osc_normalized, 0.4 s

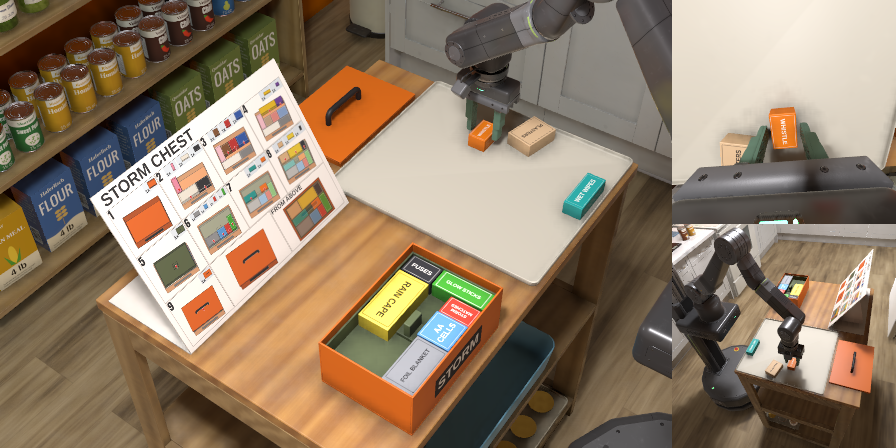R 615 -175 38, 0 -1 -100, 100 -1 0, 45. Camera -40 1092 1215, 44 -54 -71, -80 -60 -4

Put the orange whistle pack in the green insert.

[0.005, 0.003, 0.044, 0.000, 0.000, 0.000, 0.47]
